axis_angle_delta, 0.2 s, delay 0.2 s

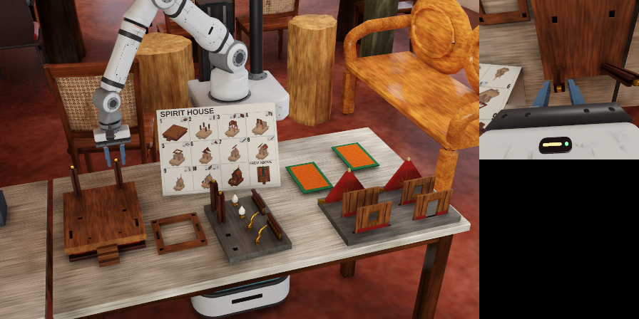R 309 -458 168, 1 -1 -100, 1 -100 1, 35. Base. Camera 1901 -465 1105, -82 22 -52, 27 96 -2

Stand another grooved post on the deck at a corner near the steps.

position: 1.2 1.5 5.3
base: 0.0 0.0 0.0
